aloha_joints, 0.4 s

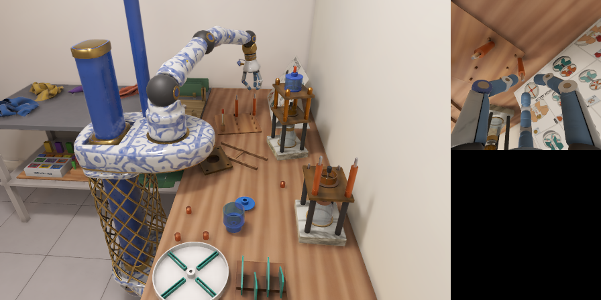R joints -76 69 -37 40 30 71 36, 376 588 171, 14 4 -99, 94 30 15, 32, tips 0 -24 147, 21 12 146, -21 12 146. Torso joints 587. Base. Camera 368 -997 762, -8 84 -53, 100 9 -1
[-1.328, 1.208, -0.650, 0.706, 0.522, 1.239, 0.633, 0.22, 0.000, -0.024, 0.147, 0.021, 0.012, 0.146, -0.021, 0.012, 0.146, 0.587, 0.000, 0.000, 0.000]

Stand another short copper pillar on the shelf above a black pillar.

[-1.333, 1.200, -0.645, 0.762, 0.524, 1.197, 0.610, 0.22, 0.000, -0.024, 0.147, 0.021, 0.012, 0.146, -0.021, 0.012, 0.146, 0.587, 0.000, 0.000, 0.000]
